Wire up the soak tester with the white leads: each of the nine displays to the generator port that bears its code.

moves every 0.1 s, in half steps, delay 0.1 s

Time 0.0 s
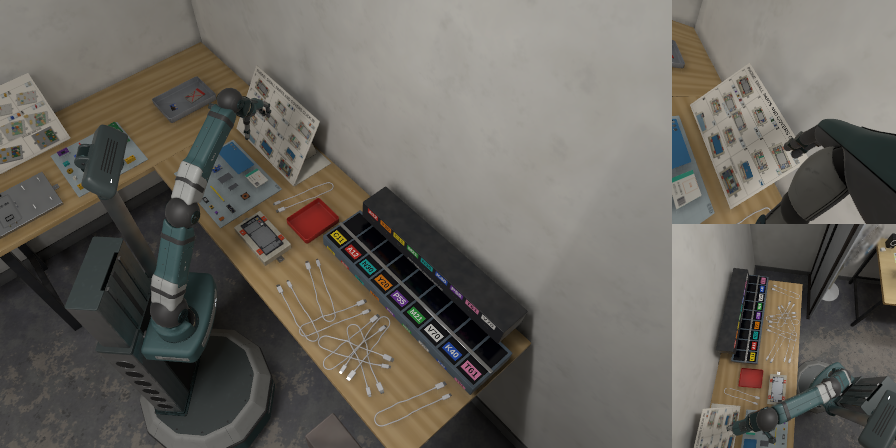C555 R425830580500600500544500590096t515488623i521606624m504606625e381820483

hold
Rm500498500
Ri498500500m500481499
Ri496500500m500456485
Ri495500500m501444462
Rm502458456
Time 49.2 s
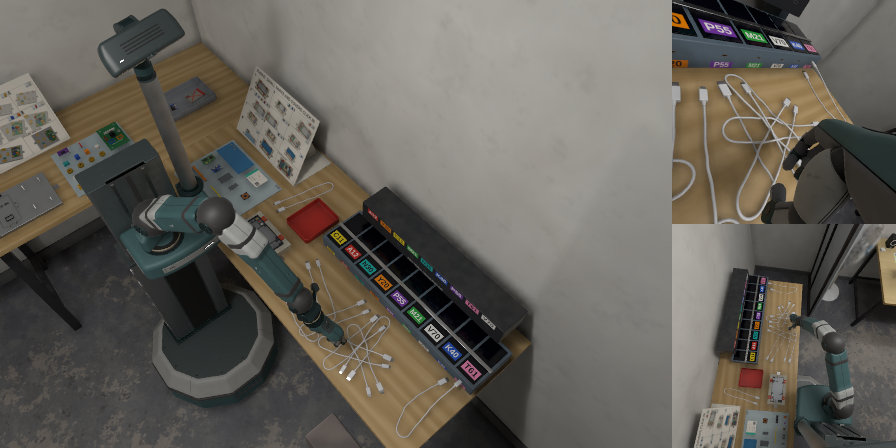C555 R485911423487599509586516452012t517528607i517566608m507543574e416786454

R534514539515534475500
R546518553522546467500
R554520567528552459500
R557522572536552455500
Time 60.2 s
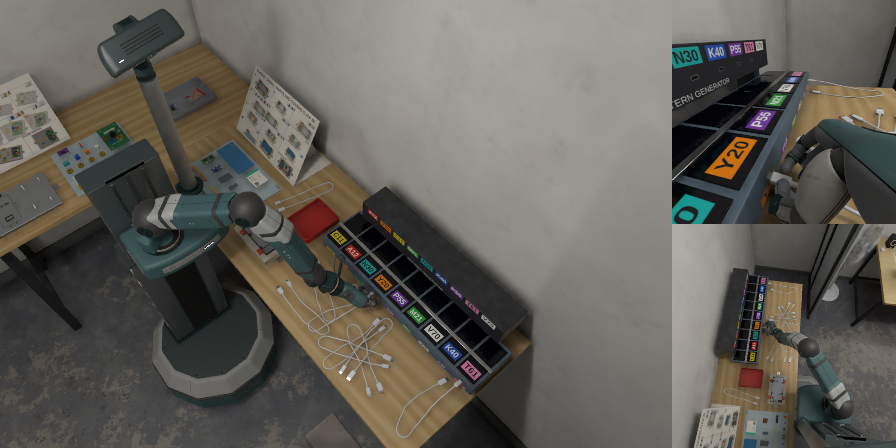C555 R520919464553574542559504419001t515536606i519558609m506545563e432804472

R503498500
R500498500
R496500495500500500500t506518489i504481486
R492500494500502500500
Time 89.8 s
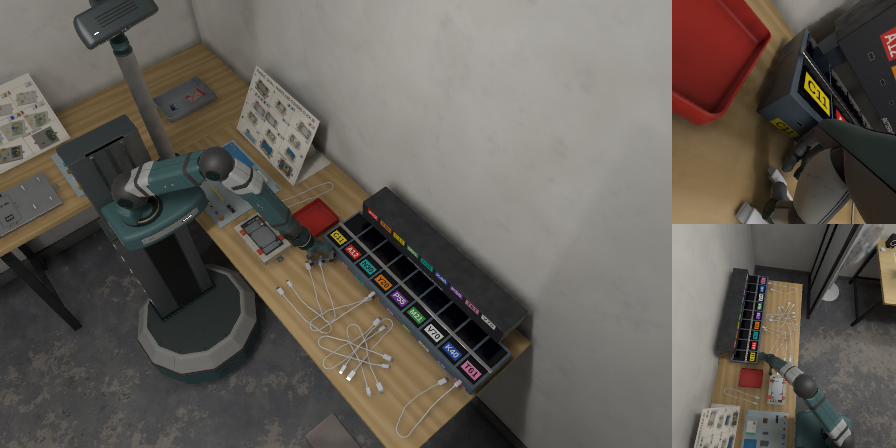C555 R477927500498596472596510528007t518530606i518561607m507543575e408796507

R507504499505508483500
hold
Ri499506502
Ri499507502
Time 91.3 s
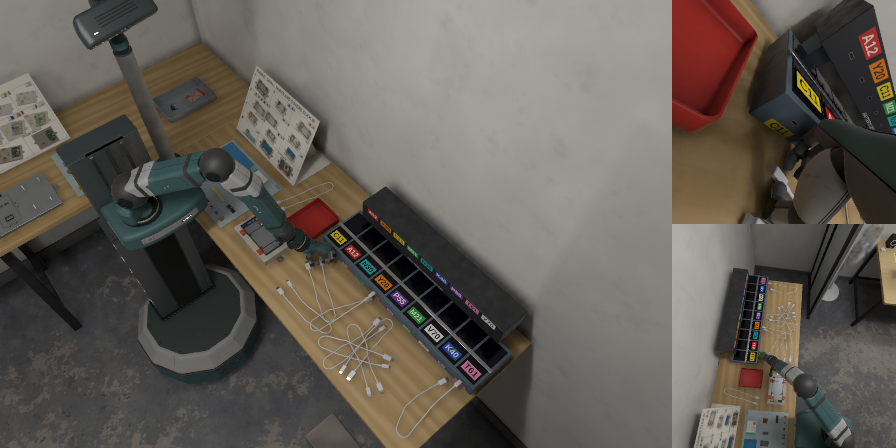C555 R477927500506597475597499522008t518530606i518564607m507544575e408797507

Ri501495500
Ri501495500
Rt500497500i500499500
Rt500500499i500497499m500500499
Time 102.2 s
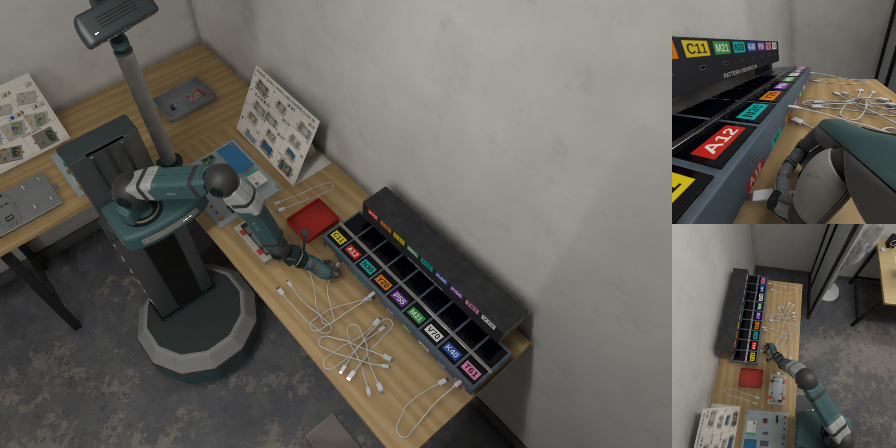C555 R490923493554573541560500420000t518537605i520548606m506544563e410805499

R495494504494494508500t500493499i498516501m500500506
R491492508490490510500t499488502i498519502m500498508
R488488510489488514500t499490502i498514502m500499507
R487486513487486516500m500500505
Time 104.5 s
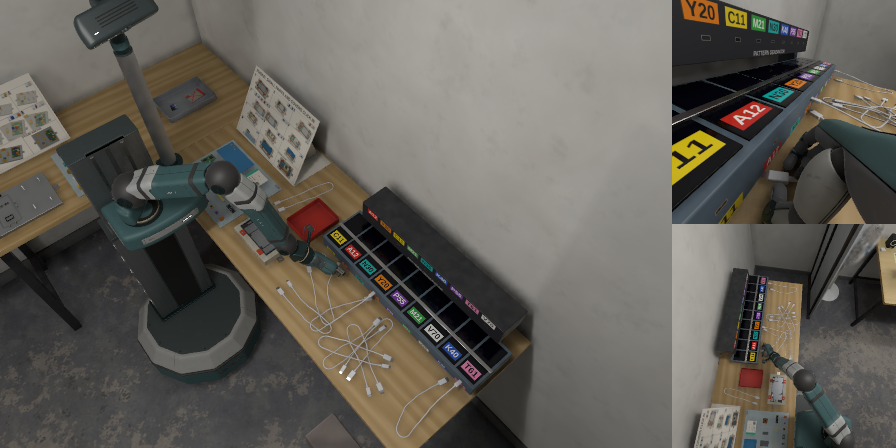C555 R490927498537585538571500430011t517529606i518566608m506543574e411805502

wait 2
Rt500505500i500495500
R500502500
Ri500495500
Ri501495500
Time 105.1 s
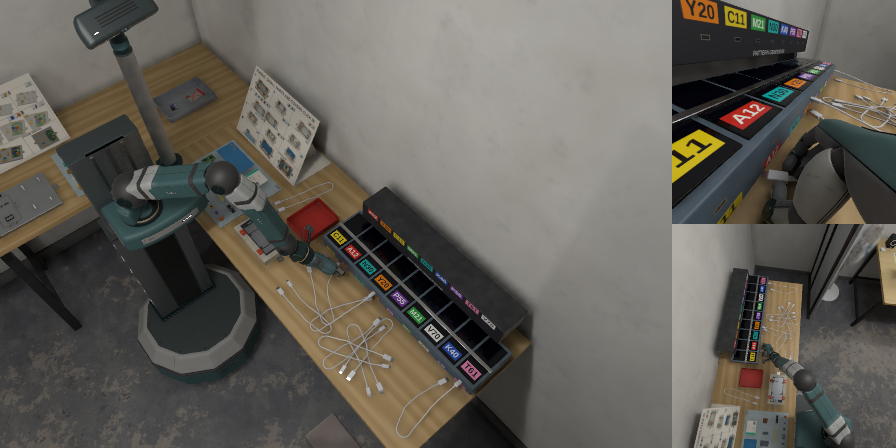C555 R490927498537585538571500430006t518531606i518562608m506543574e411805502

Ri501495500
Rt500499500i501495500
Rt500500499i500499499m500500499
Rt500504497i500497497m500500497
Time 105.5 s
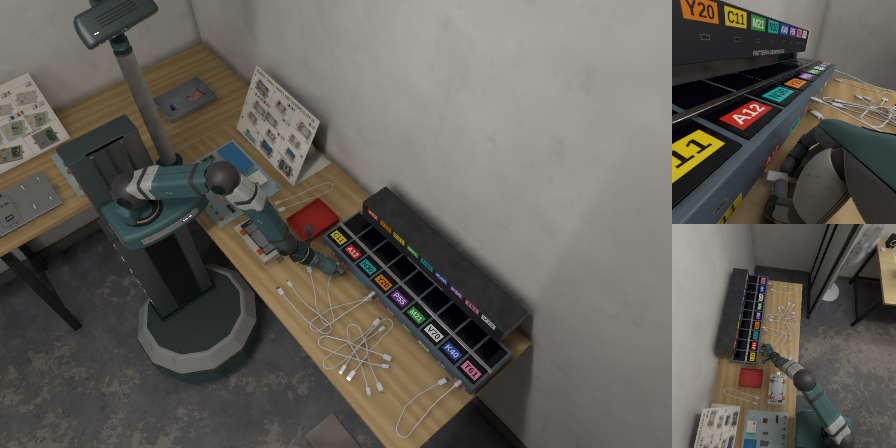C555 R490927498537585538571500430003t518533606i519558608m506543574e411805502

Rt501507496i501495496
Rt500505498i501496498m500500497
R499500498t500505498i501494498m500500497
R497498497t499502500i500497500m500500497
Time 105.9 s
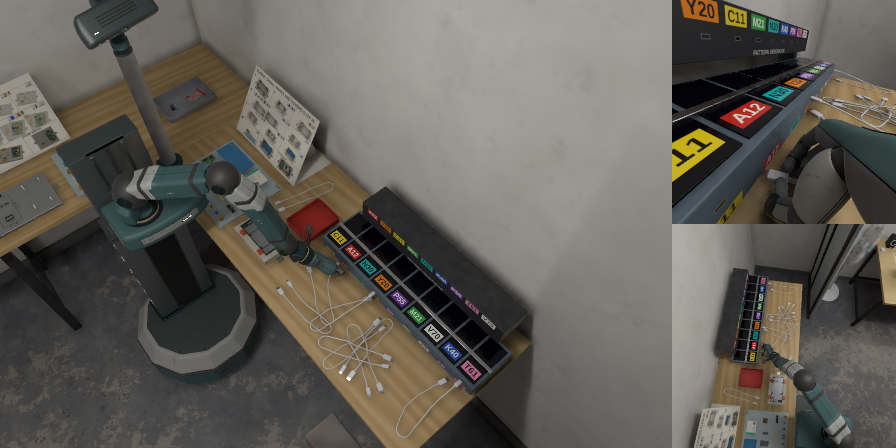C555 R490927498537585538571500430002t519534605i519558607m506543571e411805502

R496492495m500500497
R495484497i500497499m500500497
R496480498t500504498i501495498m500500497
R499482498500500500500
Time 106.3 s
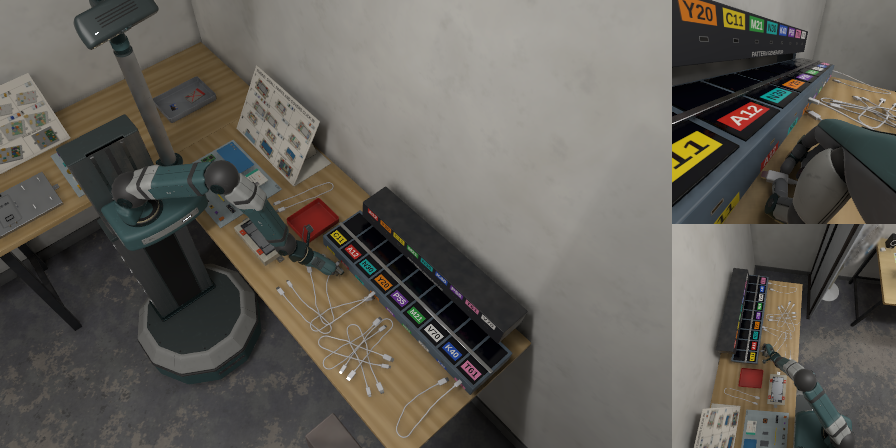C555 R490926497537585538571500430002t518534606i518558608m507544568e410803501

R499486498m500501498
R500492500
hold
hold
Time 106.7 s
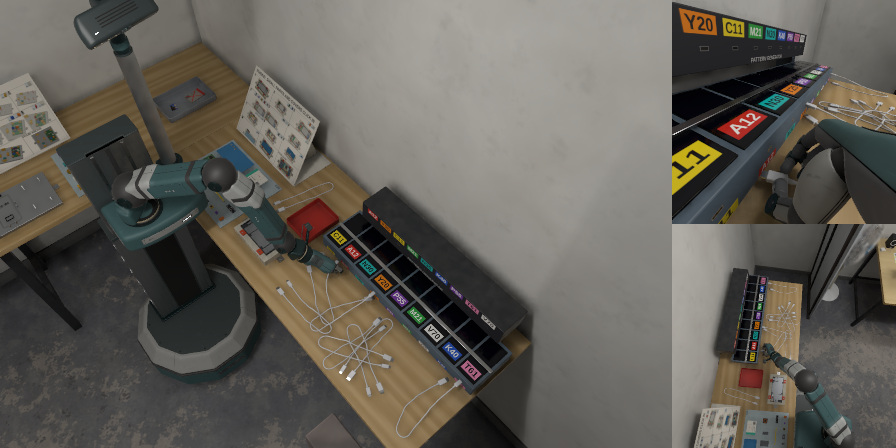C555 R489923497537585538571500430002t518534606i519557608m507544565e409801501

hold
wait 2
R499496493503504497500t500505498m500500499
R500492484505508496500t500507497i501493496
R503486475506512492500
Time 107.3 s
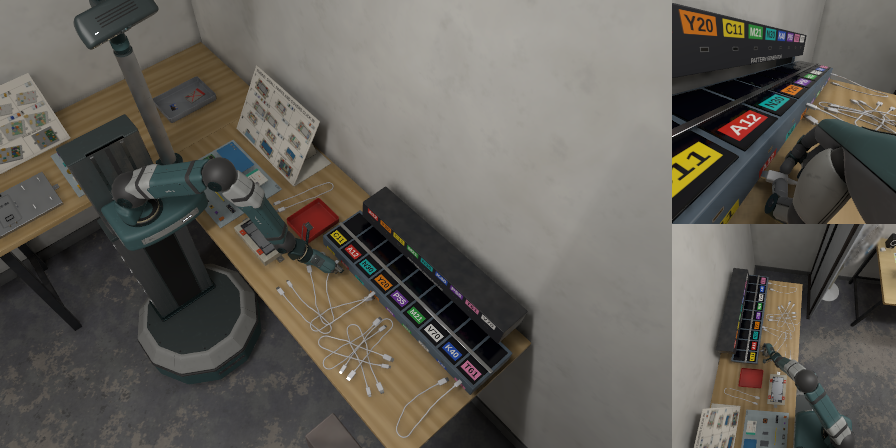C555 R489923496538584538571500429002t518534606i519557608m507545564e409801501

R504484471508514491500m500500499
R508488478508512491500
R512494490506508495500
R513500500503502497500
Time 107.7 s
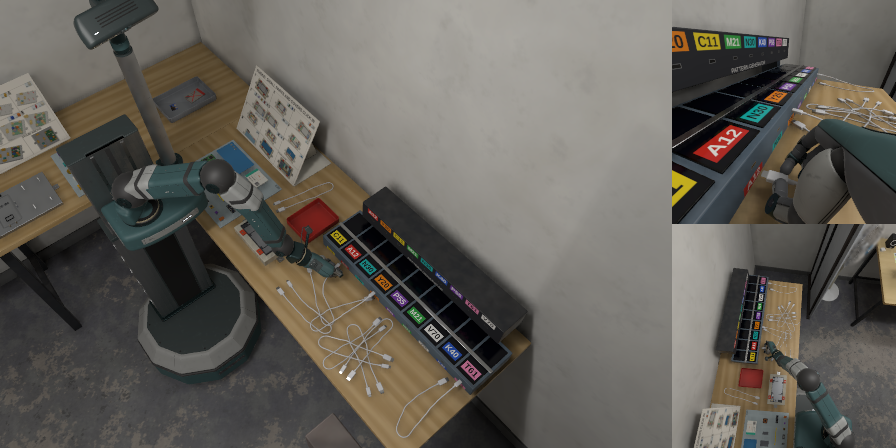C555 R491920492546580539564500423002t518534606i518557608m507545563e409800499

R508504504
R505504503
hold
R500500500
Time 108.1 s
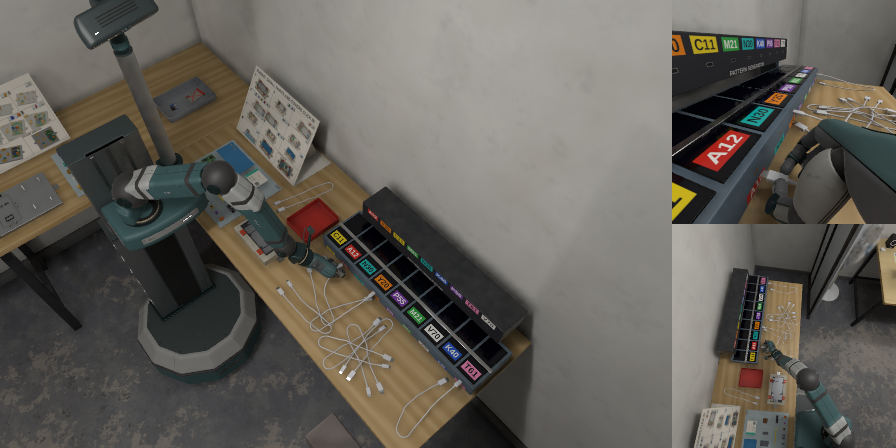C555 R493920492547579539564501423002t518534606i518557608m507545563e409802499

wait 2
R501498502t501509496i501492496
R503498503
R505498503498498501500
R505498503t501509495i502491495
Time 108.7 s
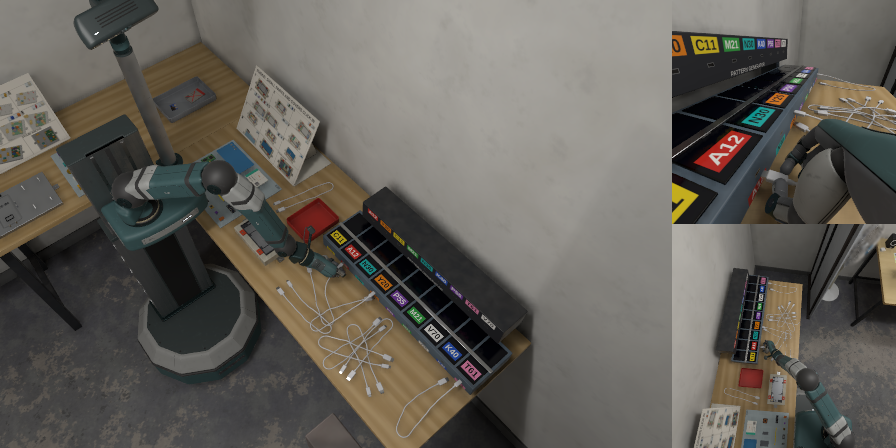C555 R493920492547579540564501423002t518534607i518557608m507545563e409802499

R505498503
R505500503
hold
R504502502t501510495
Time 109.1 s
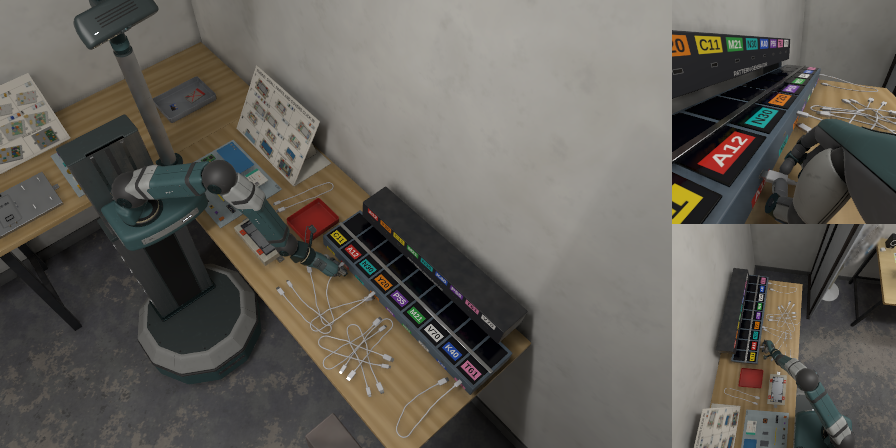C555 R494920493546579540565501424002t518534606i519557608m507545563e409802500

R501498502500500500500t502512494i502489494
R500496503t502514492i502487492
R503496503t502516491i502485490
R504500502t502517490i501484489
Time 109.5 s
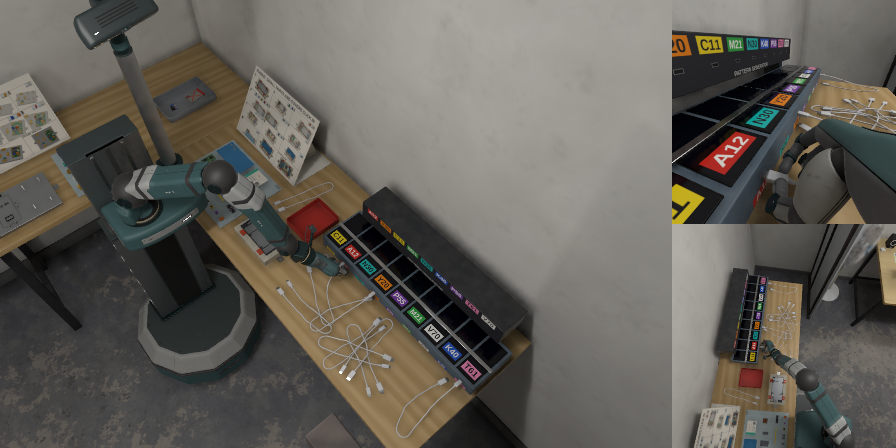C555 R494920493546579540565501424001t518535606i521557608m507545563e409802500

R504502502t503519489i502482488
hold
hold
Rt505519488
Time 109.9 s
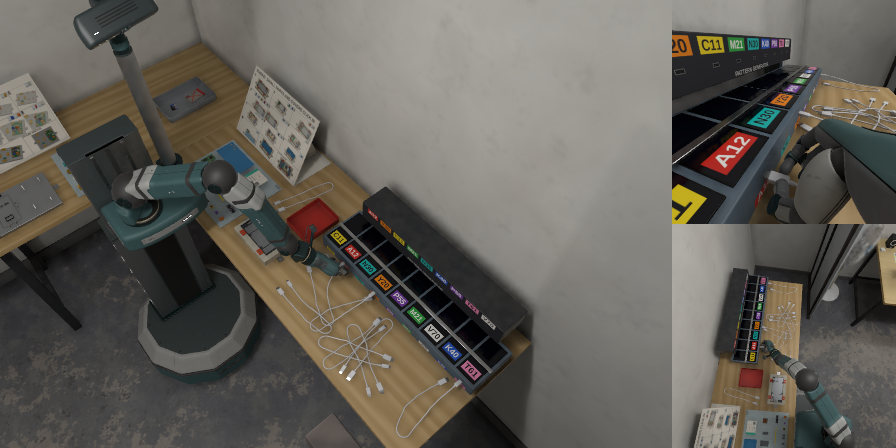C555 R495920494546579540565501424001t516535607i518557609m507545563e410802500

hold
hold
R501498502
R503496503501500502500
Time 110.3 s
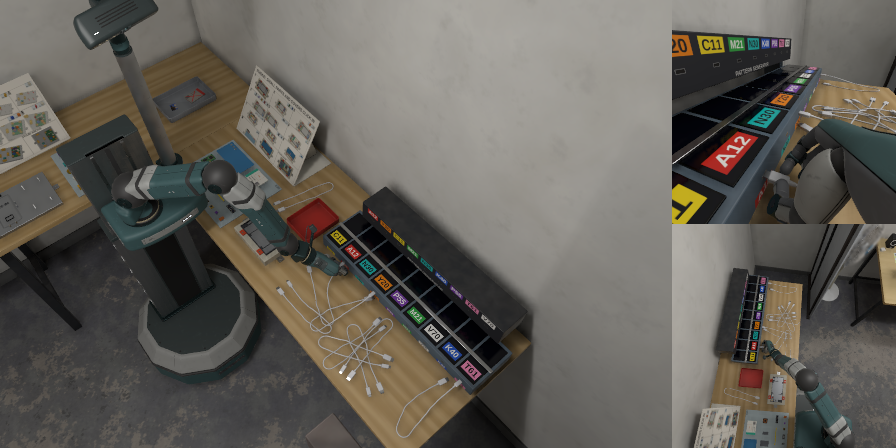C555 R495920494546579540565501424001t516535607i518557609m507545563e410802500

R504496505505502503500
R504494505505504503500
R505496506505502503500
R505496506
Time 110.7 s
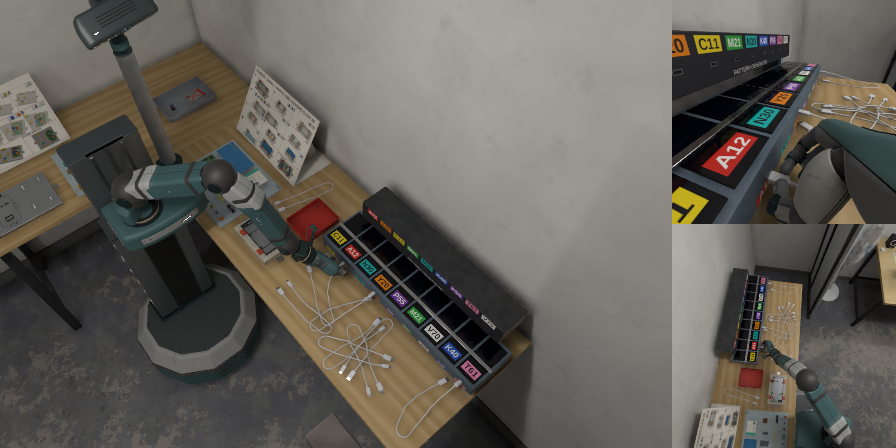C555 R495919494545579541563504423001t517535607i518557609m507545563e409801500

R507498505
R505498503500500500500
hold
hold
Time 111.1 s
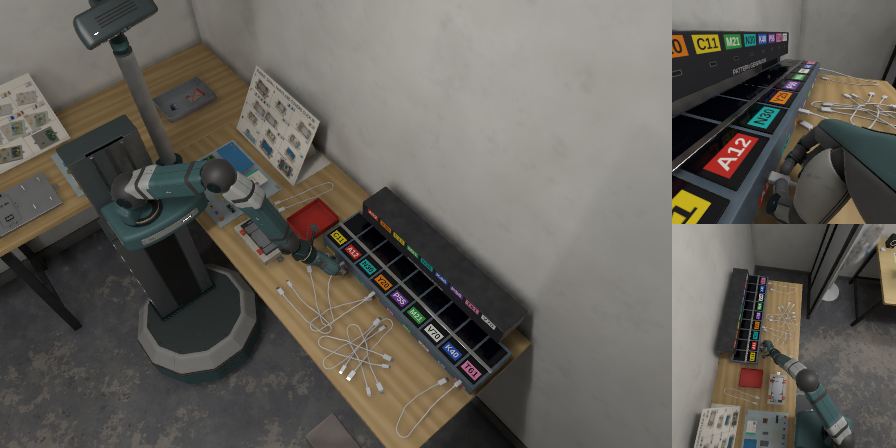C555 R495919494545579542563506422001t517535607i518557609m507545563e409801501

R501500502
hold
R501500502
hold
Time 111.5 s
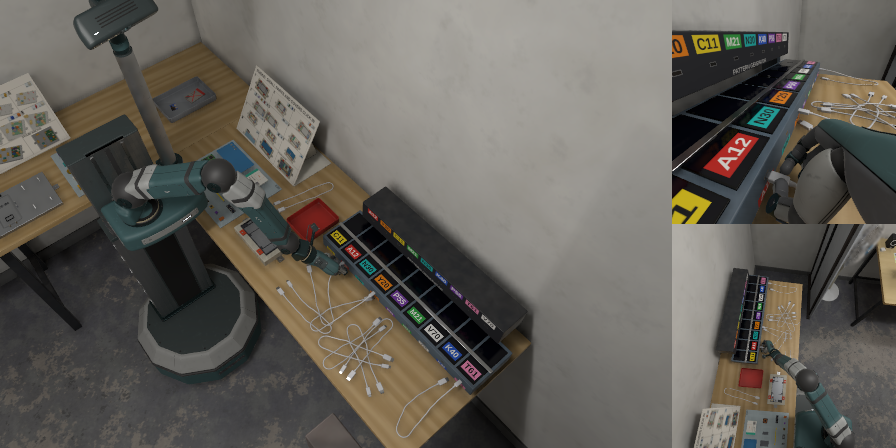C555 R494919494545579542563506422001t517535607i518557609m507545563e409801501

R500500500
hold
hold
hold
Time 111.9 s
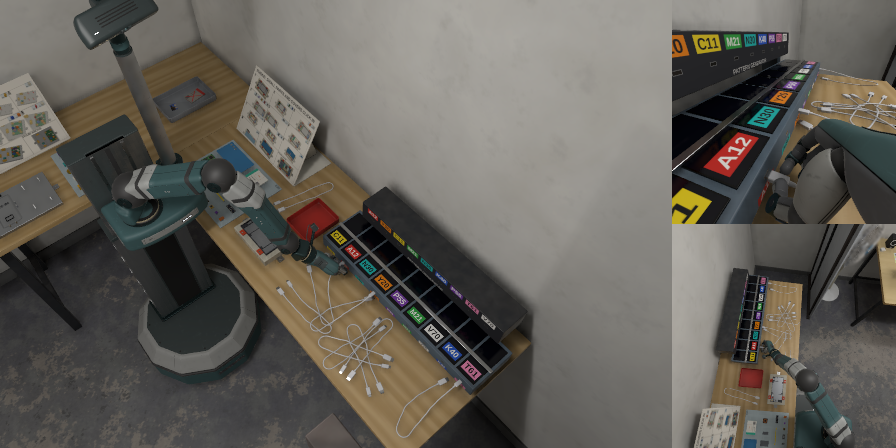C555 R494919494545579542563505422001t518534607i518557609m507545563e409801501

R500500500
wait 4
Rt502511494i502489493
Rt500501500i500499500
Rt500498500i500502500
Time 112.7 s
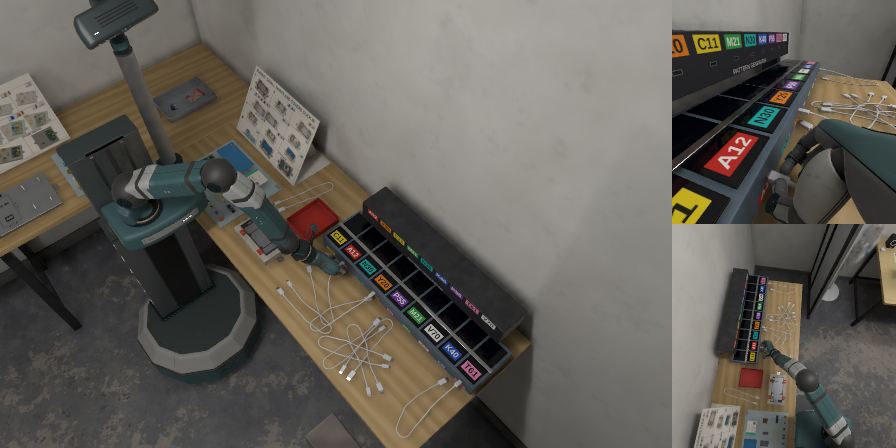C555 R494919494545579542563505423001t518534607i518557609m507545563e409801501

Rt500495501i499504500
Rt500493501i499509499m500499502
Rt500496500i499506500m500499506
Rt500499499i500503499
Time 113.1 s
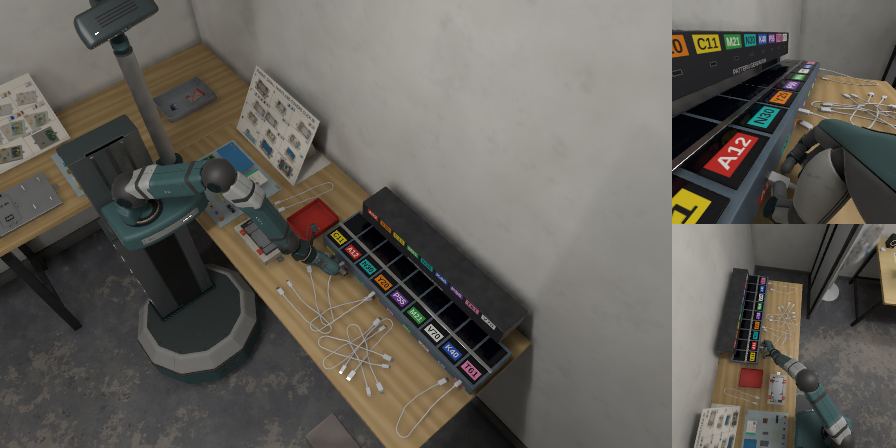C555 R494919494545579542563505422008t518530607i518561608m507544563e409801500

Rm500500506
Rm500500506
hold
R497502497
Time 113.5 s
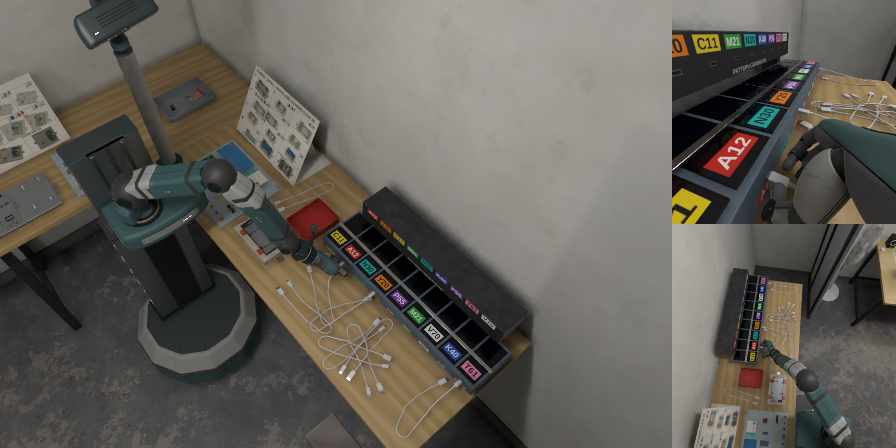C555 R494919494545579542563505422010t518529607i518564607m507543571e409801500

R491506492500502500500
R487508490
R488508492500502500500
R491506495
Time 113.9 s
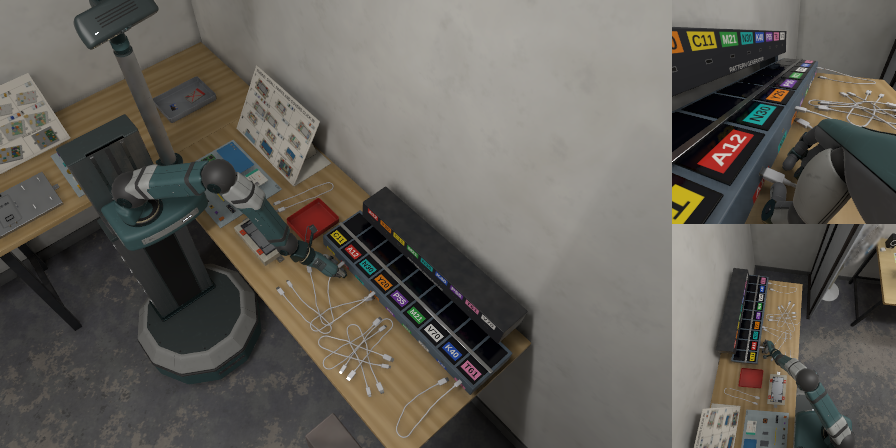C555 R493920493545579541562506422010t518529606i518564607m507543574e409801500

hold
hold
hold
R499498498t500505500i500495500
hold
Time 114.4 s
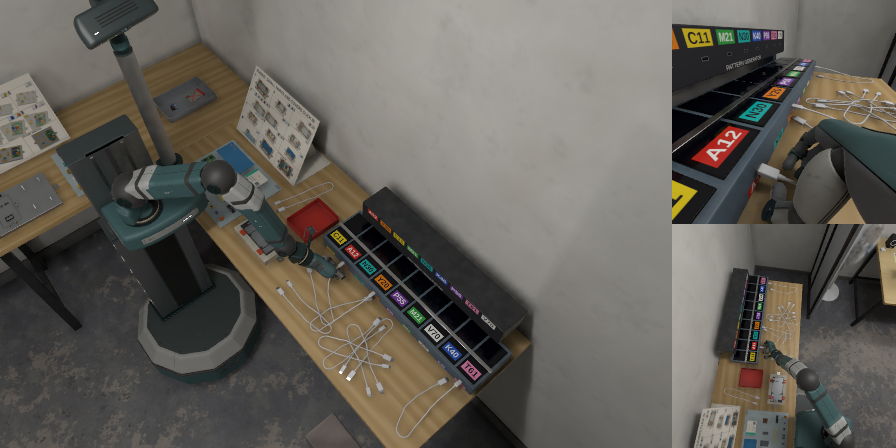C555 R492921493545579541562506422010t518529606i518564607m507543574e409801499

R499498498
Ri501495500
Rt500501500i501495500
Rt500499500
